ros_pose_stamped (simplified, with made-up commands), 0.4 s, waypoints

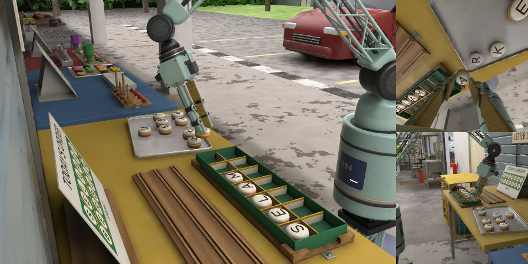R 687 -156 100, -29 29 -91, -72 -70 1, 48. Camera 1198 912 532, -39 -85 -36, -91 42 -1
pose: {position: {x: 0.6871, y: -0.1564, z: 0.1003}, orientation: {x: -0.900, y: 0.381, z: 0.195, w: 0.078}}
gripper: {position: 0.0476}

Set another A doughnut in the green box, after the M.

pose: {position: {x: 0.7063, y: -0.0067, z: 0.0964}, orientation: {x: -0.901, y: 0.377, z: 0.200, w: 0.085}}
gripper: {position: 0.0472}
